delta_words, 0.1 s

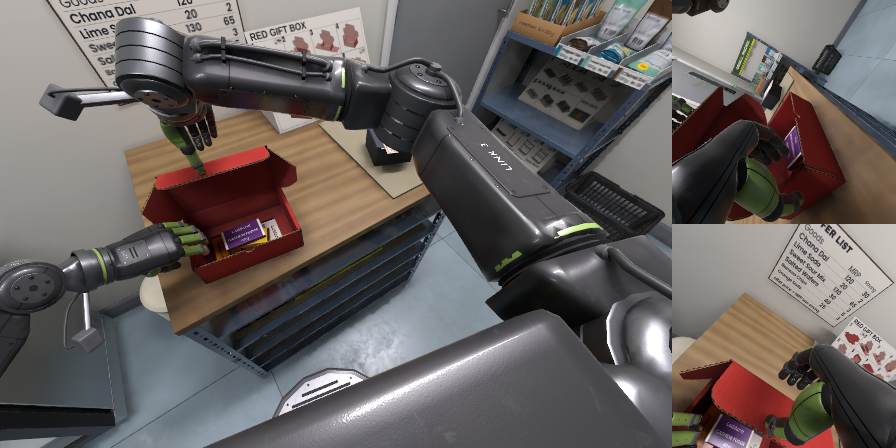R -251 321 383, -3 100 1, -45 -3 89, 48, tips 15 15 124, 21 78 125, 4 78 125, -13 79 122, -28 81 109. L -301 488 269, 6 89 46, -85 28 -43, 48, tips 15 -15 124, 21 -78 125, 4 -78 125, -12 -78 121, -28 -81 109. Base. Head -20 54. Camera 1430, 0 81 59, 100 0 0

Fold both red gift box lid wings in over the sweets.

R right 29 up 12 away 20 tipnear 1 ccw 3 tipleft 4 open 1t500500500i500500500m500500500r500500500l500501500 L left 19 up 12 near 7 tipnear 1 ccw 3 tipright 6 open 1t500500500i500500500m500500499r500500500l500501500 B500500500
